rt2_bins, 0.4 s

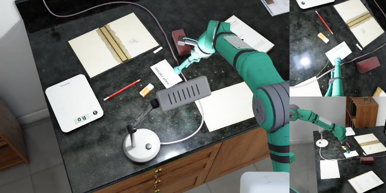R 585 492 53, 5 40 -91, 85 47 25, 40. Camera -166 284 1157, 46 22 -86, 40 -92 -2

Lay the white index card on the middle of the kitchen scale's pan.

0 127 134 114 128 128 128 255
